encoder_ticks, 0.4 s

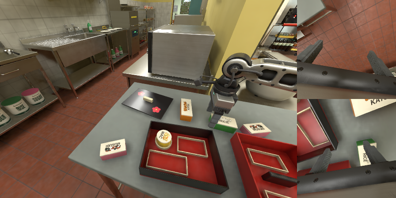R joints 95 65 -95 111 -87 89 -19, 408 -289 99, 0 1 -100, 91 -43 -1, 78. L joints 116 79 -89 102 -79 115 -130, 360 419 251, 0 0 -100, -43 90 0, 110. Torso joints 406. Base. Camera 126 -9 431, 78 -8 -62, -10 -99 0
3134,2785,967,3310,1054,3061,1834,78,3369,2950,1040,3206,1148,3360,574,110,406,0,0,2048

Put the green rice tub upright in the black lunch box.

3096,2859,966,3203,1025,3033,1668,78,3368,2950,1040,3205,1148,3360,573,110,406,0,0,2048
